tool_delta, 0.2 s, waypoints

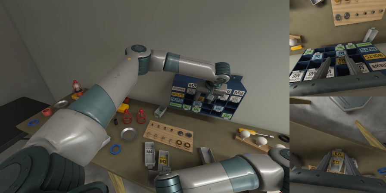R 86 610 243, 8 87 49, -99 0 16, 51. L 350 409 564, 17 87 47, -94 0 34, 61. Base. Head 38 34. Camera 630, 0 56 83, 100 0 0

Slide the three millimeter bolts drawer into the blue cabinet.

R495499493500500500489 L507503496500499500504 B500500500
